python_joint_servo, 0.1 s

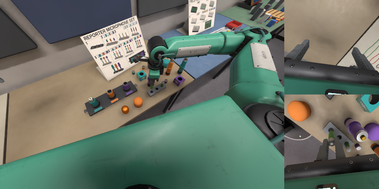R joints 87 49 -89 130 -93 91 12, 427 -180 127, -1 -1 -100, 93 -36 0, 17. L joints 98 80 -74 113 -79 112 -107, 448 459 298, -1 0 -100, -60 80 1, 110. Torso joints 592. Base. Camera 118 -20 567, 48 -15 -86, -30 -95 0
right.servo_j([1.514, 0.862, -1.557, 2.270, -1.616, 1.580, 0.211])
right.gripper.move(0.017)
left.servo_j([1.716, 1.400, -1.296, 1.977, -1.371, 1.951, -1.874])
left.gripper.move(0.110)
torso.move(0.592)
base.move(0.000, 0.000, 0.000)

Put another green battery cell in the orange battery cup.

right.servo_j([1.546, 0.707, -1.547, 2.243, -1.579, 1.597, 0.264])
right.gripper.move(0.009)
left.servo_j([1.715, 1.401, -1.296, 1.978, -1.371, 1.950, -1.874])
